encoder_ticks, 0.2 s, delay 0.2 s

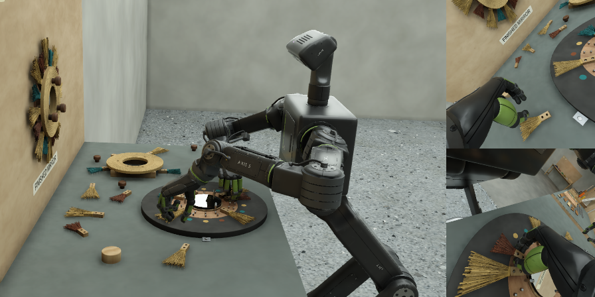R joints 55 39 -64 131 89 -77 -30, 259 -39 873, 0 0 -100, -38 92 0, 13, tips 15 33 124, 24 61 125, 6 61 125, -10 43 56, -22 42 51. L joints 107 78 -105 127 73 -58 37, 429 277 943, 0 0 -100, -95 30 0, 20, tips 15 -30 124, 24 -65 125, 7 -65 125, -10 -40 66, -21 -39 60. Torso joints 365. Base. Camera 422 1627 1580, -7 -95 -31, -100 6 6
2670,2492,1324,3536,3056,1177,1712,13,15,33,124,24,61,125,6,61,125,-10,43,56,-22,42,51,3268,2938,848,3489,2873,1392,2467,20,15,-30,124,24,-65,125,7,-65,125,-10,-40,66,-21,-39,60,365,0,0,2048

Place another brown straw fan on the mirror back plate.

2670,2492,1324,3535,3056,1177,1711,19,15,30,124,24,63,125,6,63,125,-10,43,56,-21,42,50,3267,2938,848,3488,2873,1392,2467,20,15,-29,124,24,-65,125,7,-65,125,-10,-40,66,-21,-39,60,365,0,0,2048
